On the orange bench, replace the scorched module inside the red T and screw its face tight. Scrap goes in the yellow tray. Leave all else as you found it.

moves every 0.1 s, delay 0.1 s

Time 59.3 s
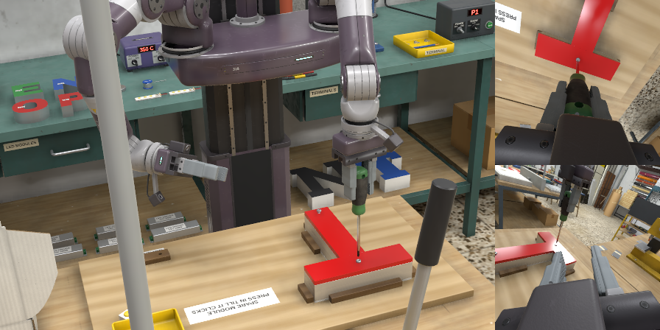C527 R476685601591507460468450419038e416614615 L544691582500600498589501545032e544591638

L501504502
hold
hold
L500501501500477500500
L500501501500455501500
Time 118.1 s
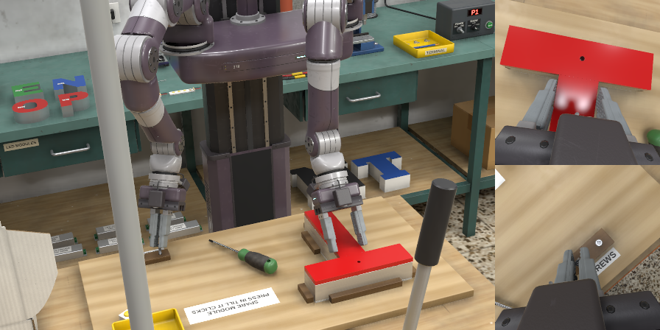C527 R437734609488586451403500525010e436623609 L540729592518582445405500468058e533615642

L500501500500500501490
hold
hold
hold
R500504498
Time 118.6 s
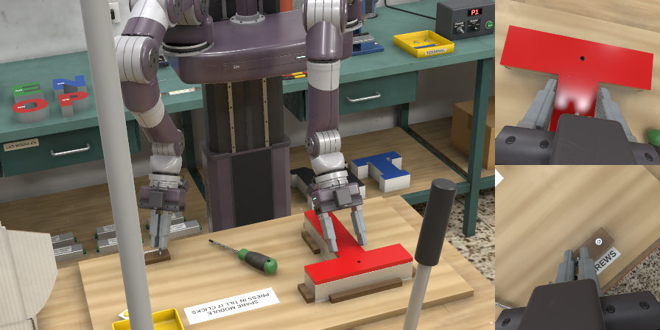C527 R437735610488586451403500525009e436623609 L540729592518581445405500469058e533615642

R500502498
R500499499
R500496500500501500500
R500495502502504499500
R501496502503508498500
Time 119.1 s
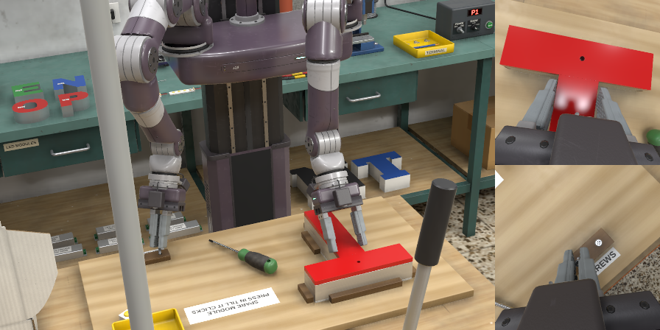C527 R437734609487587452403500526009e436623608 L540729592518582445405500468058e533615642

R500498501504511497500 L501501501500500500500
R500498501505512497500
R500498501506512497500
R500498501506513497500
R499499501505513497500
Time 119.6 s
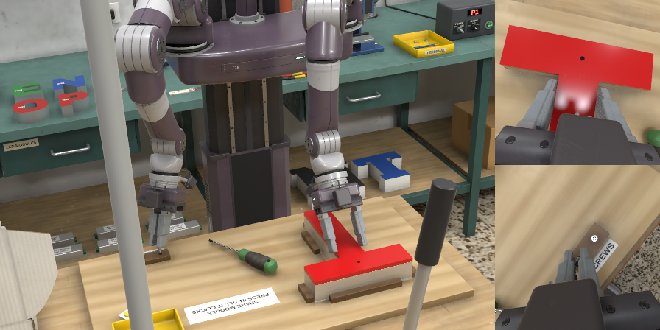C527 R436733609484591463411503545009e440617607 L540729592518582445405500468058e533615642

R499499501505513498500
R499498501505513498500
R500498501505512498500
R500499501504510499500
R500499500503508500500
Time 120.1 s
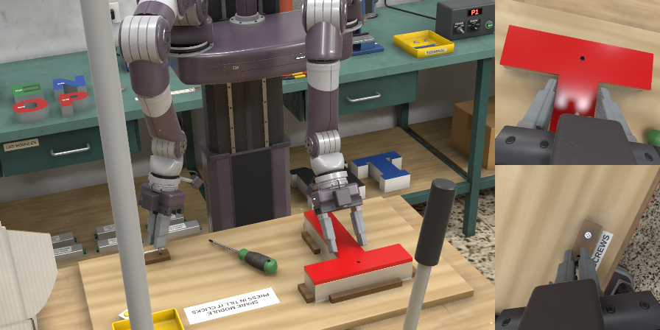C527 R436733609480595476425501566009e444612605 L540729592518582445405500468058e533615642

R501498500501505500500
hold
hold
hold
R500501502
R500503502
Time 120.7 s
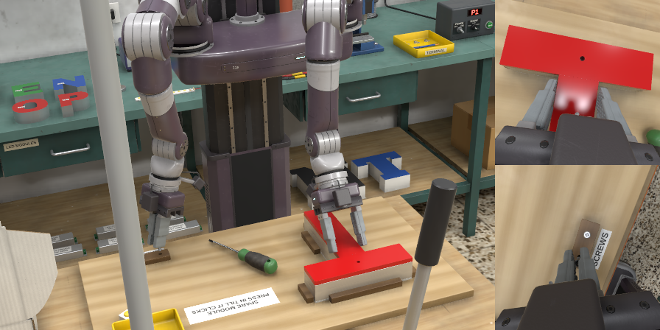C527 R436733609479595478428500570009e445611605 L540729592518582445405500468058e533615642

R501504502
R501505501
R501506501
R500506501
R500505501
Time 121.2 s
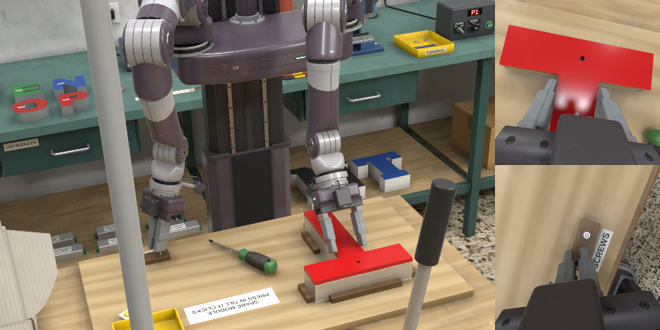C527 R436736609479595478428500570009e445614605 L540729592518582445405499468058e533615642

R501505501
hold
R501500501
hold
hold
R500499501500500500514 L501497501
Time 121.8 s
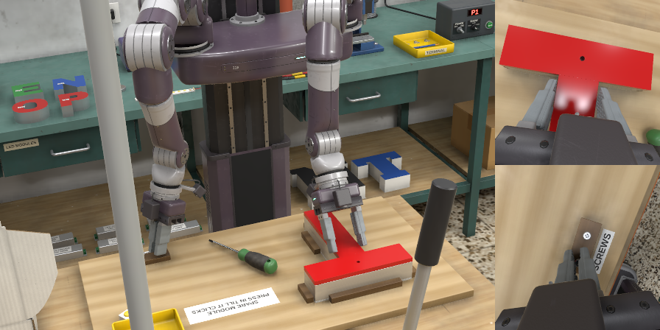C527 R436738609479595478428500569009e445616605 L540729592518582445405499468058e533615642

R500498501 L501493501
R501490501 L501485501
R501482502 L500478501
R500479502 L500477502
R500481502 L500480502
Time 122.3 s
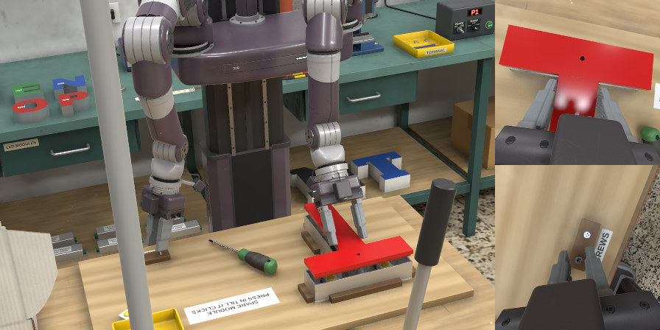C527 R436733609479595478428500569023e445612605 L540723592518582445405500469058e533610643

R501488501 L500487501
hold
R500499500
L501499501
hold
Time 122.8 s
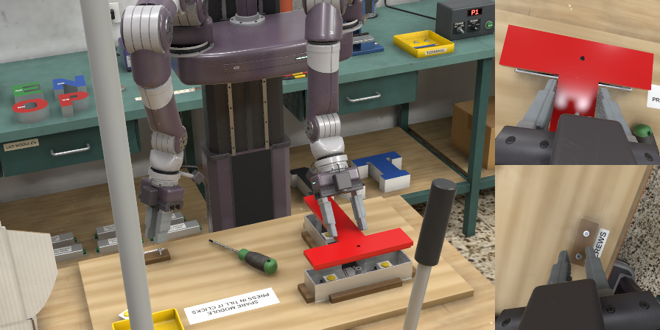C527 R436729609479595478428500569023e445607606 L540719592518582445405500468058e533605643

hold
R501499502
L501498502
hold
hold
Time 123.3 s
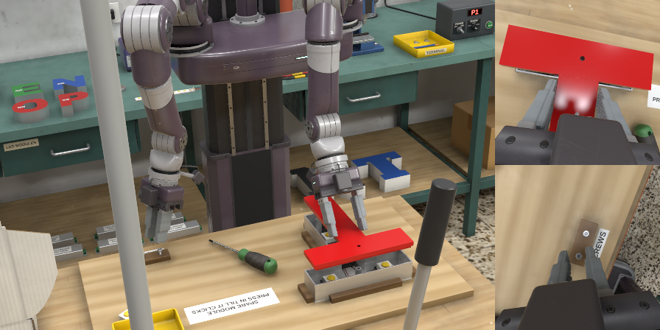C527 R436729609479595478428500569023e445607606 L540719592518582445405500469058e533605643

hold
hold
hold
R507496501500495500503 L506498507
R515493500500489500504 L512498513
R526488498499480499500 L522498523
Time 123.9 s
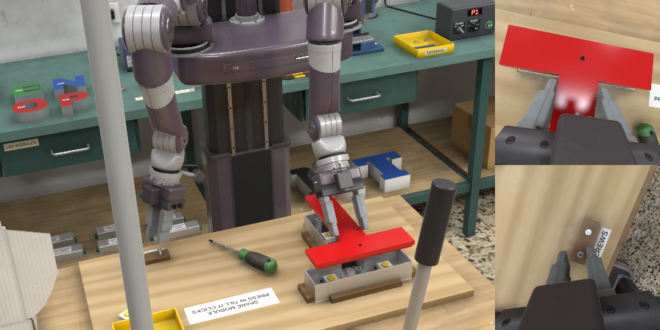C527 R438728609481595477425500566027e446607605 L542719593518582445405500469058e534605644

R536484498499472498503 L531498531
R543481498499468498500 L536499537
R546480498499465498500 L537499538
R546479497498464498500 L537501538
R547479497497464498505 L535504535501499500500
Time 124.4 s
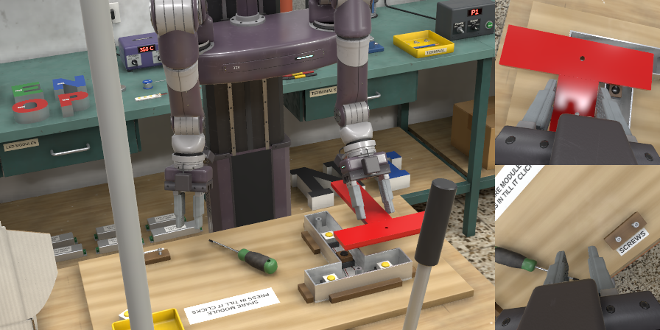C527 R458720607497595470401503517030e459599607 L559719610517581445405499469058e547603648

R548479497497464498500 L528515530
R548479498497464497503 L521525522500500500500
R548479498497464497500 L513531515500500500500
R549478498496464497500 L506530508
R550477498495464497500 L502524505
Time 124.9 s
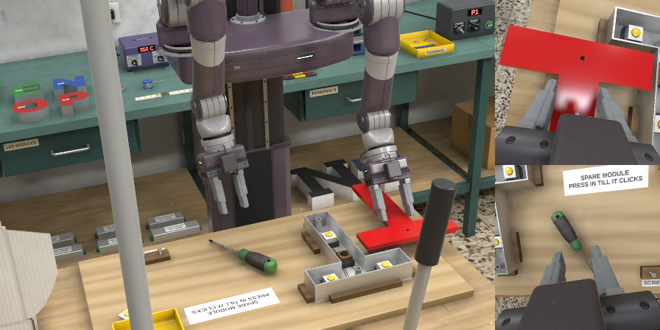C527 R484708606521593470412504453038e473588612 L572732622517582445405499469058e562613651

R550477499495465497504 L500515503
R548478499495467496500 L499508502
R545479499495470496500 L499503501
R534484499496477497500 L499500500
R521489500498485498500
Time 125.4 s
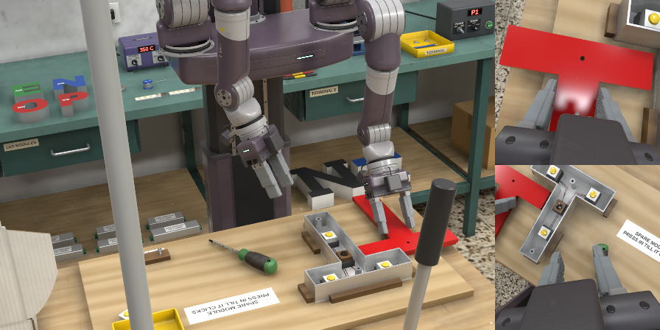C527 R510697604540589480454501411042e483577619 L572739622517582445405499469058e563622651

R510494500499493498500
hold
hold
R499500501500500500500
hold
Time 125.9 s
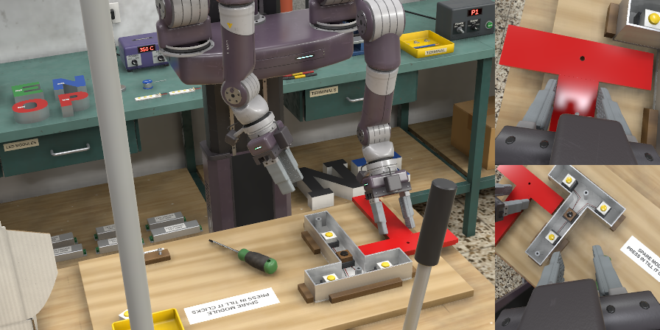C527 R514696604543588483462500407042e484576621 L572739622517582445405499469058e562622651

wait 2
R498499501
L498499500
hold
R499499501 L499498501
hold
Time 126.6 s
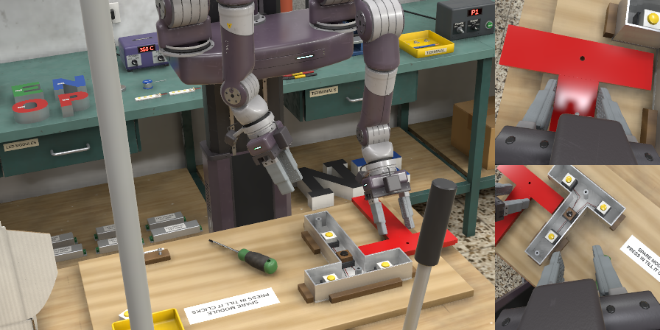C527 R513696604543589483462500407042e484576621 L572739622518582445405500469058e562622651

hold
R504502501501496499500 L499499501500500500518
R510506500502492498500
R518511498503487497500
R524516497504482497500 L500499501
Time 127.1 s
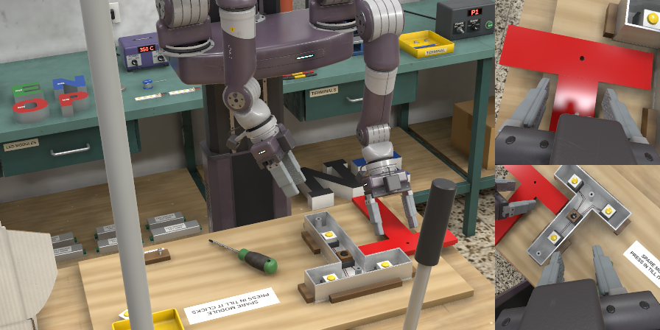C527 R518698604547588490473503404042e485579618 L571739622517582445405499469076e562622651

R527522496504478499500 L500493501
R527525495502477502500 L498484500500500500493
R527528495500478505500 L491476498499502500500
R526529495498479506500 L481473497499505500492
R524530494495481507500 L468476494498508499500
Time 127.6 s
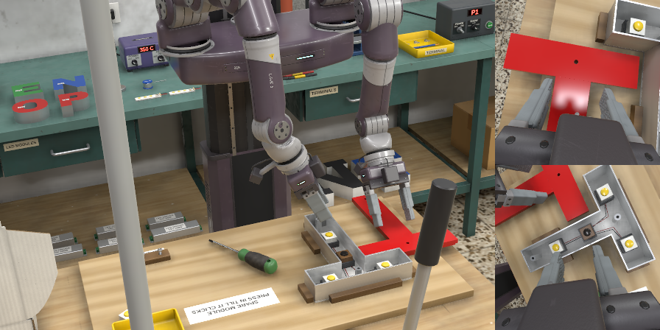C527 R531711601543590511509507401042e492592615 L569731621516582445404499471061e561616651

R522530493493483508500 L457482491497511499492
R517523494493488507500 L451487489497512499500
R512515496494493504500 L450490488497513500495
R506507499497496502500 L450494489496513500500
L452499491496512500500
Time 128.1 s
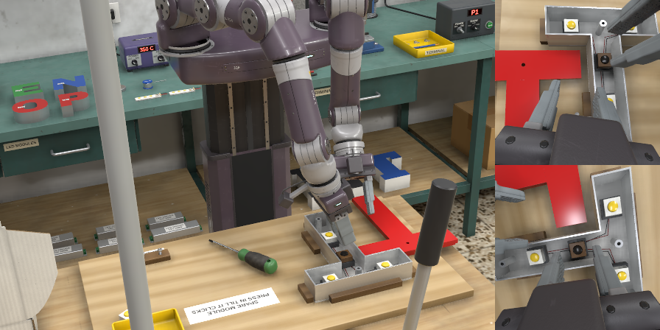C527 R540724598529595510532501405042e502607617 L546724616506579439400500491048e544609649

L464506494498510500500
L477512496499506500500
L490515498499503501500
L497513500
L500508501
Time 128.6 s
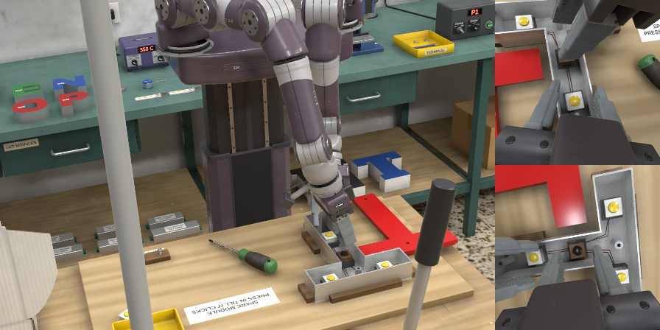C527 R541724598529595510532500405042e503608617 L532729614498577436400500502048e532615650

L500504501
hold
L500504501
hold
hold
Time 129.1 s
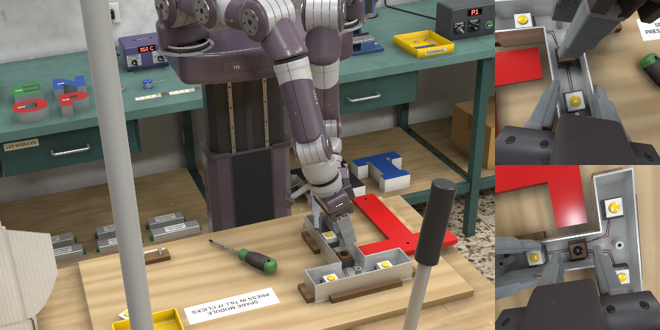C527 R540724598529595510532500405042e503608617 L532730614499576435400500503048e533617650

R500504501
R500509501
R500514501499501499500
R499517502
R499518501
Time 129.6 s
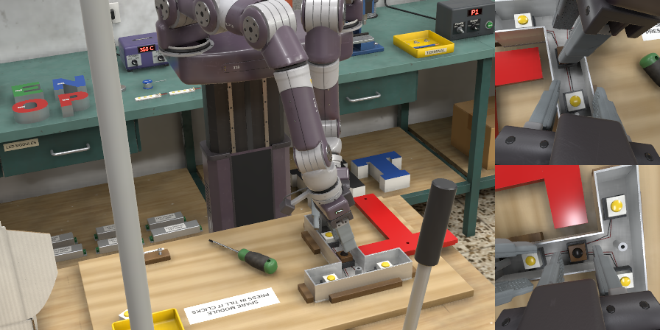C527 R540730598530595510532500405042e503613617 L532730614499576435400501503048e532617650

R500517500 L500503501
R500514500
R500509501
R500504501
hold
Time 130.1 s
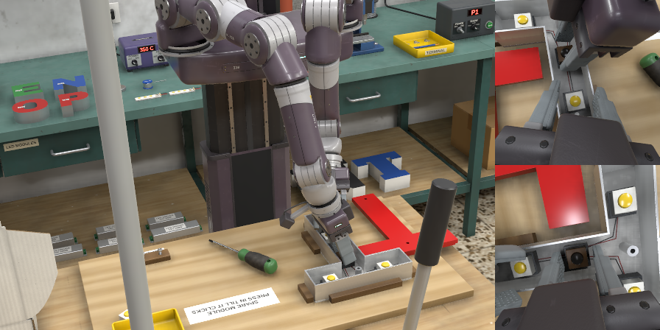C527 R540736598530595510532500405042e503620617 L532730614499576435400500503048e532616650

R500500500
R500500500500500500460
R500499500500500500460
R500499501500500500466
hold
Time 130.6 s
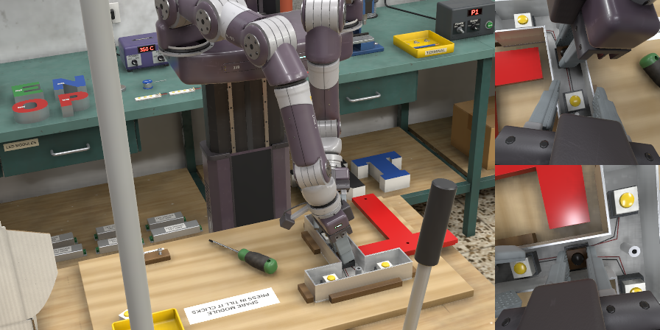C527 R540736599530595510532500405027e503620617 L532730614499576435400500503048e532616650

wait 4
R500497500 L500505501
R500494500 L500507501
R500491500 L499508501
R500491500
R500486500
R499480500 L500507501
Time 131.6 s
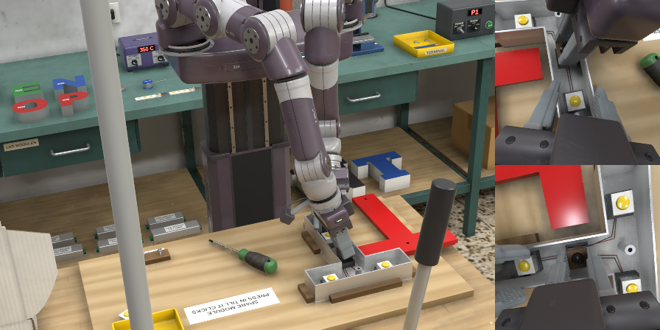C527 R541733599530595509531499405027e503617617 L532730614499576435400501503048e532617650

R499477500 L500505501
R500479500 L500503501
R500487500
R500495501
hold
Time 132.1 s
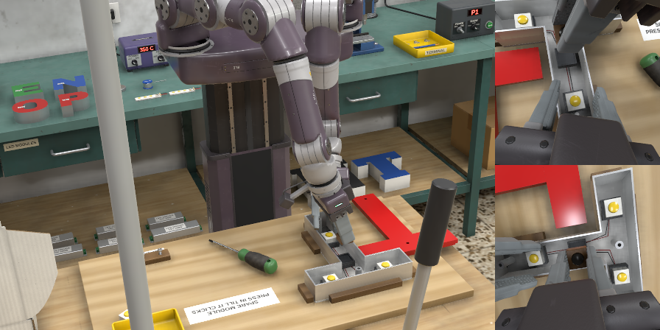C527 R540724598530595509531500405027e503608617 L532730614499576435400501503048e532616650

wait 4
R500500500
hold
hold
hold
R496496498500502500500
R490492495500504500500
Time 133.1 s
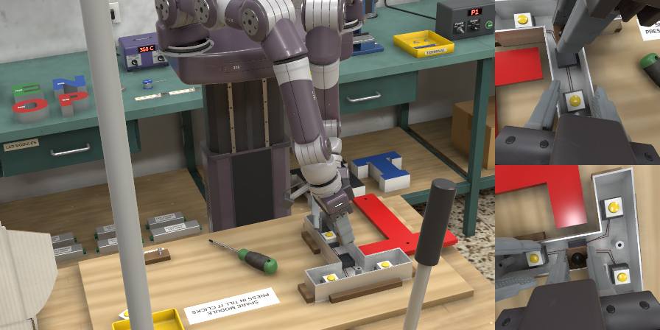C527 R540723598530595509531500405027e502607617 L532730614499576435400500503048e532616650

R478490488500509499500
R467490481500514498500
R458492475500517498500
R452494473500519498500
R450496472499520498500
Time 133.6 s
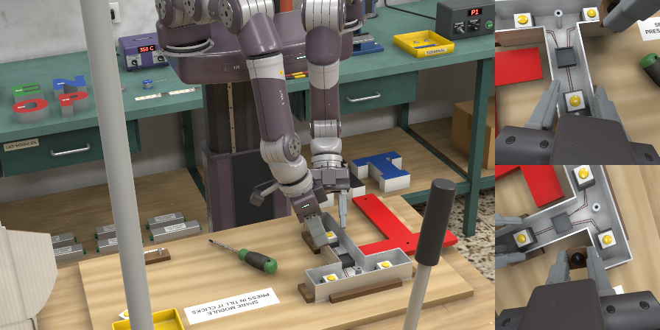C527 R524719589534594502509499400027e493602612 L532730614498576435400500503048e533617650

R451497472499520498500
R452497472499520498500
R451498472499520498500
R451498471499520498500
R451498471499520498500
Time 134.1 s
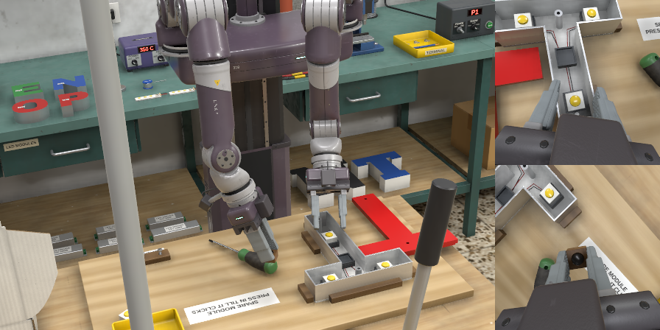C527 R497718573537592487472498404027e472600605 L532730614499576435400501503048e532616650

R451499471499520499500
R451500471498520499500
R451500471498520498500
R451500471498520498500
R450500470498520498500
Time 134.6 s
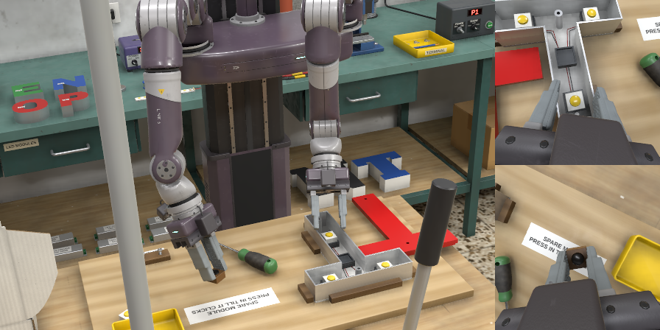C527 R470718557533590473439499421027e453603603 L532730614499576435400501503048e532616650

R451502471498520498500
R453502472498519498500
R456502474498518499500
R466501481498514499500
R479500487498509500500
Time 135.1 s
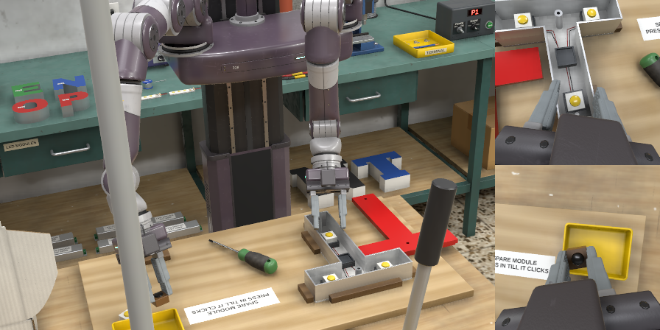C527 R445719543525588460416500446027e438610603 L532730614499576435400501503049e532616650

R491499493499504500500
hold
hold
hold
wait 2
R502499502
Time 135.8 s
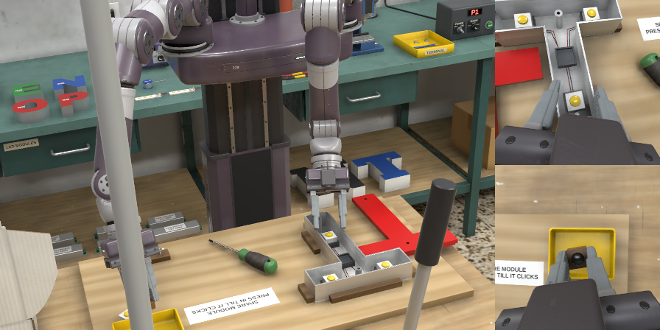C527 R441719540524588458413500451027e435612604 L532730614499576435400501503048e532616650

hold
hold
hold
R500506501
R500515501
R500527501
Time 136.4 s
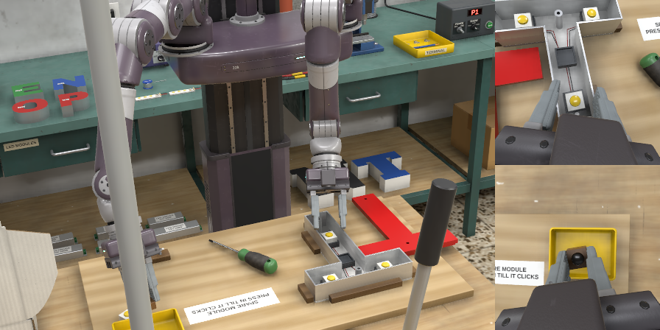C527 R441722540524588458413500451027e435615604 L532730614499576435400501503048e532616650

R500533501
R500532501
R500525501
R500515501
R500507501
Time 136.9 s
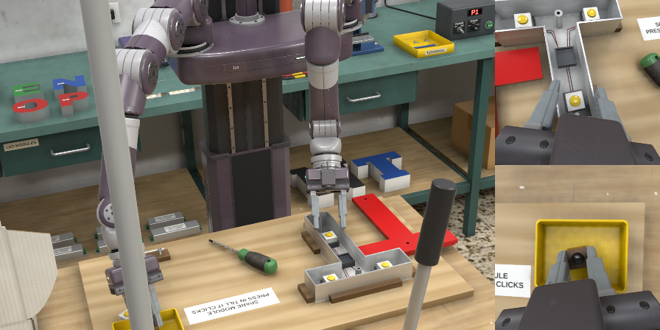C527 R441737540524588458413500451027e436631605 L532730614499576435400501503048e532616650

R501503501
hold
hold
R501499501500500500515
hold
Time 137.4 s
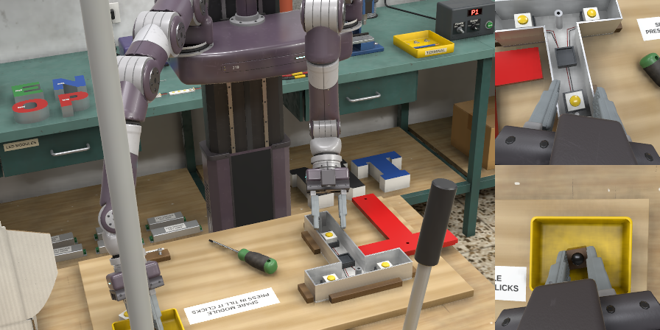C527 R441738540524588458413500451027e436632605 L532730614499576435400501503049e533617650

hold
R500499501
R500498501
R500493501
R500487501
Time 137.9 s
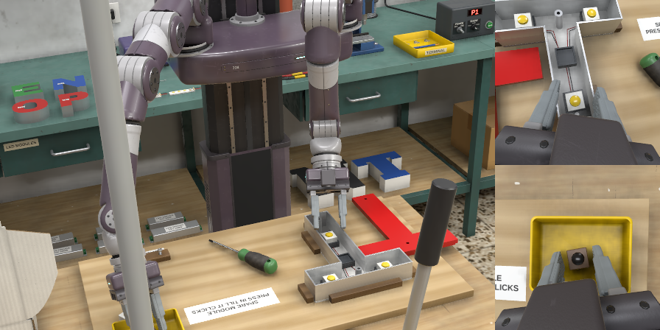C527 R441738540524588458413500451042e436632605 L532730614499576435400501503049e532616650

R499478503500499501500
R497472506502497502497
R491472514504491504500
R484478523506485505500
R478489531508481506500
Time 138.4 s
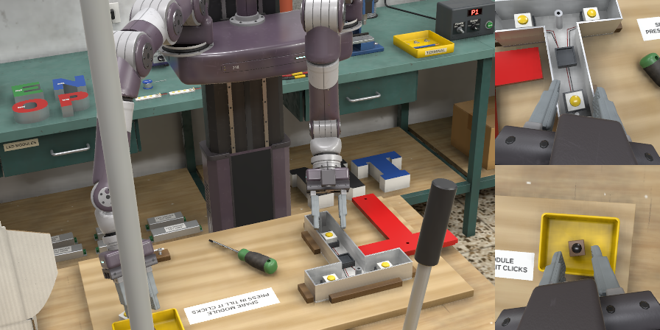C527 R438726544523590463418498443039e434619604 L532730614499576435400501503048e533617650

R476499533509479507500
R481504527507483505500
R488505518505489503500
R494503510
hold
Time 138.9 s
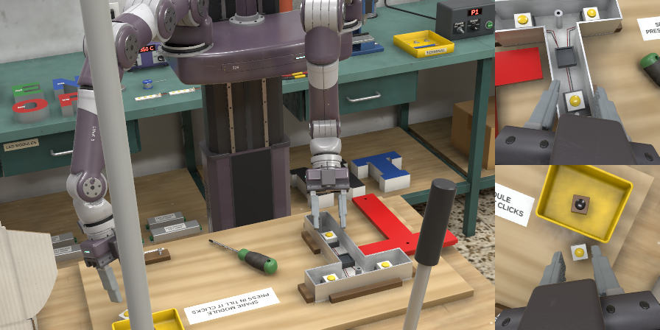C527 R428727557524595480436499423039e427615606 L532730614499576435400501503049e533616650

hold
hold
R501504501
R500510501
R500516501
R500519501500500500500
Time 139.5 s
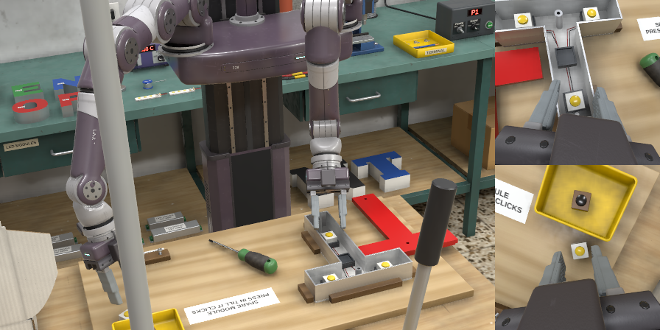C527 R428729557524595480436500423039e427617606 L532730614499576435400501503048e533616650

R500518501
R500515501500500500500
R500511501
R501507501
R501503501
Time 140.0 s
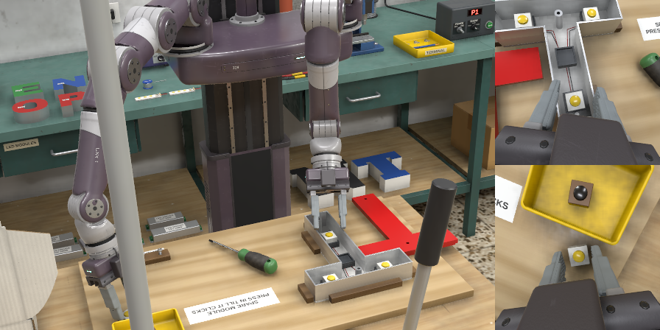C527 R428738557524595481437501423039e427627607 L532730614499576435400501503048e533616650

hold
hold
R500498500500500500461
hold
R501499501
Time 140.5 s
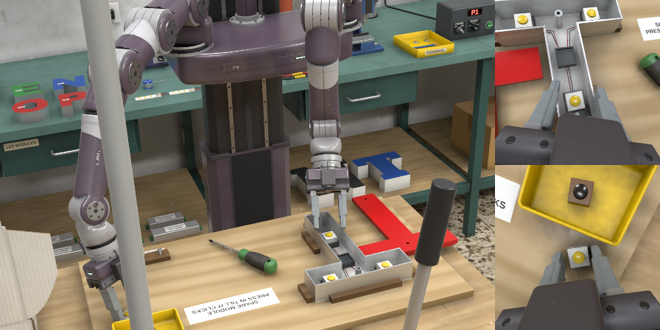C527 R428739557524595481437500423039e427628607 L532730614499576435400501503048e533616650

hold
hold
hold
R501493501
R502486502
R506476503500499500500
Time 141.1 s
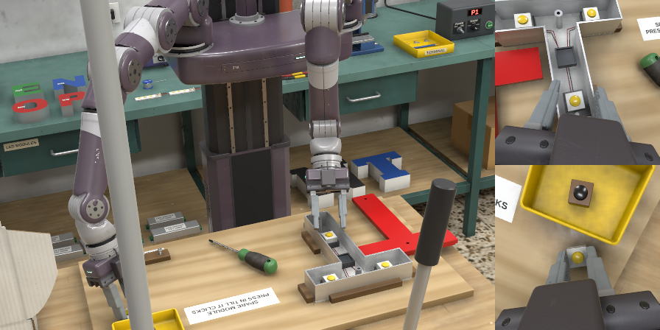C527 R428737557524595481437500423027e427627607 L532730614499576435400501503049e533616650

R512471504500498500500
R523472508500495500500
R534477513500491500500
R543484517501488499500
R549489519501487499500
